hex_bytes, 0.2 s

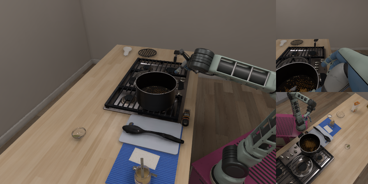R 204 459 833, -51 75 43, 59 -6 81, 40, tips 13 3 105, 13 75 106, 5 37 62, -8 34 56, -18 33 50. Camera 823, -2 59 81, 100 3 0

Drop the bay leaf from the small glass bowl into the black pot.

8DE6659708A87DF726AC680080B7FC8007FB7FD8007FF7F78008007F280A8007FF
